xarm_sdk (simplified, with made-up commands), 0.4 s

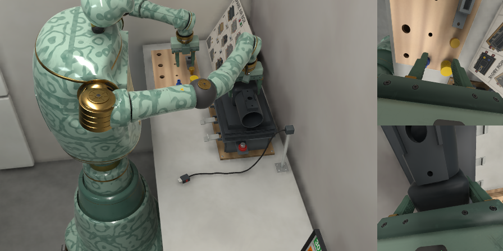R 533 77 209, 0 0 -100, -100 -6 0, 91. L 337 364 130, 0 0 -100, 100 5 0, 50. Base. Camera 245 -1229 1397, 4 70 -72, 100 -7 -1
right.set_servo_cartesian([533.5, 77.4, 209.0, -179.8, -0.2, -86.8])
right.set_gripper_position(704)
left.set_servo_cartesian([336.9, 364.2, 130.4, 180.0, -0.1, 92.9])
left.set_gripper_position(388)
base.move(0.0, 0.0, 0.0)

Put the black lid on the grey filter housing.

right.set_servo_cartesian([533.1, 77.8, 205.8, -179.7, -0.2, -86.8])
right.set_gripper_position(564)
left.set_servo_cartesian([336.4, 364.1, 130.8, 179.9, -0.1, 92.9])
